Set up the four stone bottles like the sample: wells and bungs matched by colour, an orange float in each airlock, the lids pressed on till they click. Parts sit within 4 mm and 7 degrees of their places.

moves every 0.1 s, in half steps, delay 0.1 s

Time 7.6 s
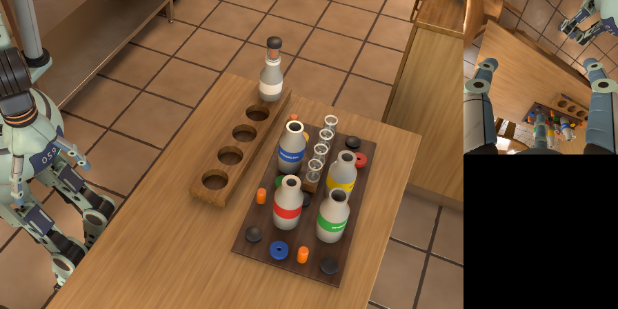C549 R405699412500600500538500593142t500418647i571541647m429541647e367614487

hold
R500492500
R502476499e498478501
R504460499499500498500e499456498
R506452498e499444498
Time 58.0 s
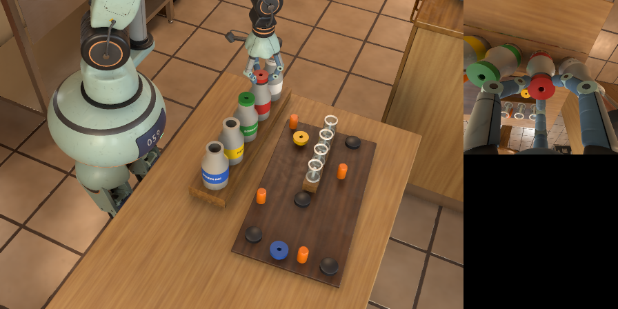C549 R521736529500600500566500575037t500474645i523514645m476514645e465608516

R500528500500470500500
hold
hold
hold
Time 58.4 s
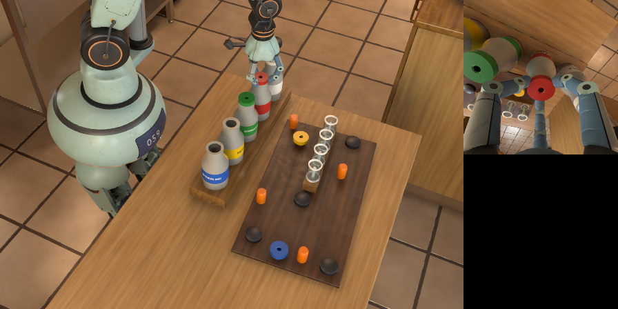C549 R521738529501600500553499585037t500474645i522515644m475512645e466609516

R502508499t500515494i482488491m520489491
R502500499t500501500i499500500m501500500
R502500499t500498500i501501500m499501500
R500496500t500496500i503502500m497502500
R501478497500502500500t500493500i506503500m495503500
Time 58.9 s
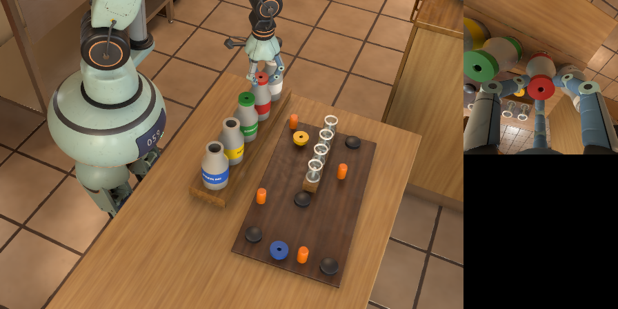C549 R521738529500600500553500585042t500472646i524516645m473513646e466609516

R503460497500506500500t500491501i508503501m494505501
R511454491500518500500t500494501i506502502m496504501
R521460484500530500500
R534480477500536500500
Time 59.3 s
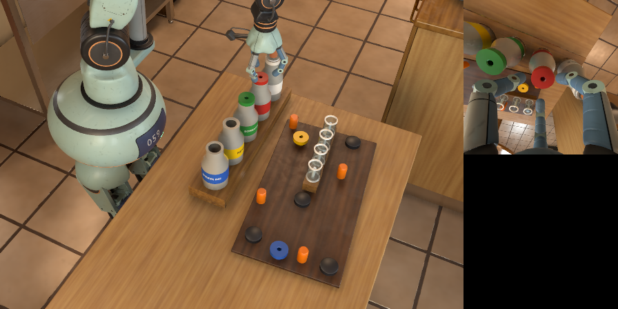C549 R523730528500600500561500580057t500464646i531519646m468518646e462607515

R538502473500536500500i500499500
R539518470500538500500
R538526473500536500500
R536530473500536500500
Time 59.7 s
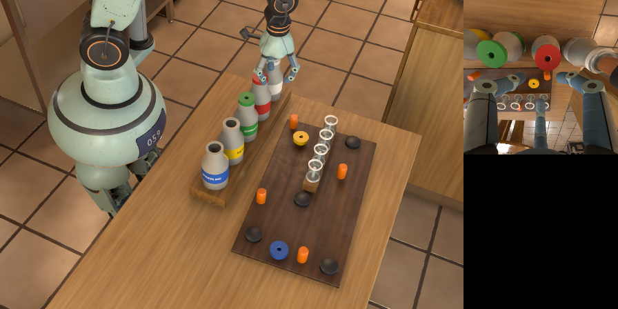C549 R531731522500600500580500559057t500463646i532519647m468518646e466609513

R535532474500536500500
R533532475500534500500
R531534476500534500500
R531536476499536498500
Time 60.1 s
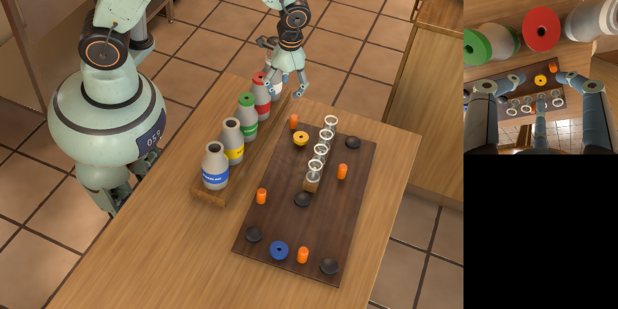C549 R538738516500600500593500536057t500463646i532518647m468518646e475614511

R532538478499536498500
R530538478500536500500
R528538479500536500500
R528540479499536498500
